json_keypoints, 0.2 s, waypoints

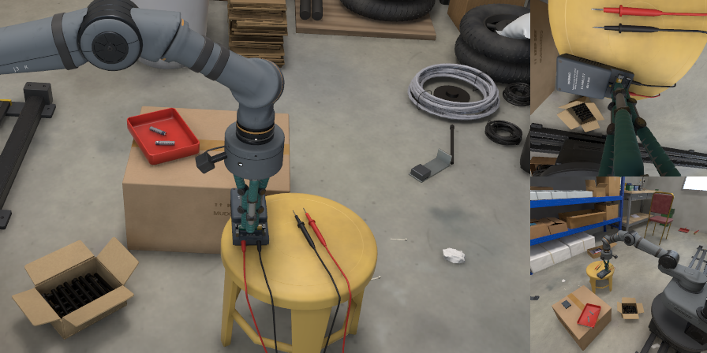R 715 69 307, 0 0 -100, 92 -40 0, 3. Base. Camera 736 -974 1243, 0 78 -62, 100 4 5
{"arm": {"points": [714.3, 68.9, 427.4, 704.2, 73.2, 307.4, 724.9, 64.2, 307.4]}, "base": [0.0, 0.0, 0.000]}

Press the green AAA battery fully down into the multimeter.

{"arm": {"points": [714.0, 68.2, 426.5, 703.7, 73.4, 306.4, 725.4, 64.0, 306.5]}, "base": [0.0, -0.2, 0.000]}
